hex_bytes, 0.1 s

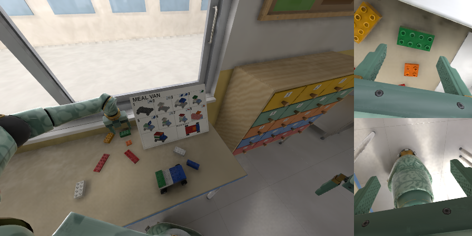R 474 414 40, -4 99 -15, 47 -12 -88, 110. L -324 547 438, -2 100 6, 91 -1 41, 79. Base. Camera 615, 0 72 70, 100 0 0

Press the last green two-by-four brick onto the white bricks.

8008008008008008000007FB80583F8127BB803491800800800
